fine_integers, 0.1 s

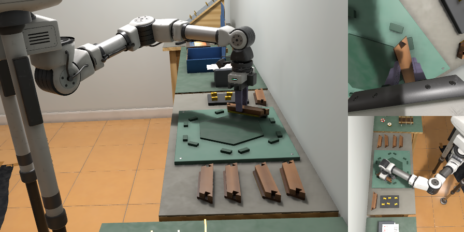R 749 -249 869, -1 0 -100, 91 41 -1, 29. Camera -61 -1130 1327, 49 79 -38, 83 -55 -7
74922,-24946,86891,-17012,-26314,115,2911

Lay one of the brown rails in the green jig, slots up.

74917,-24955,85591,-17024,-26317,120,1787
